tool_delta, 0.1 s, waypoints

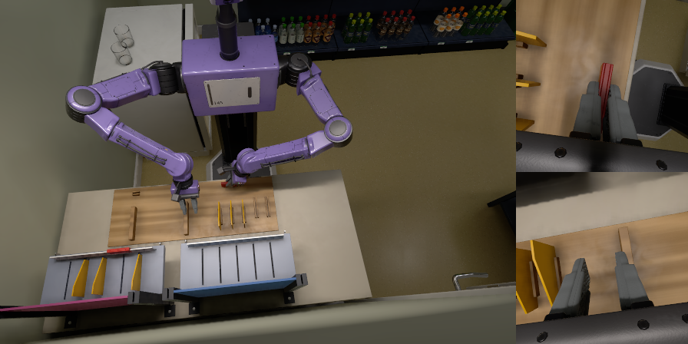R -249 1068 343, 5 87 -50, -99 0 -10, 31. L -110 1150 491, -42 91 -4, -10 0 99, 10. Base. Camera 1205, 1 90 43, 100 -1 0

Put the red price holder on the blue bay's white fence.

R500500500500500500500 L513489451500500500498 B500500500
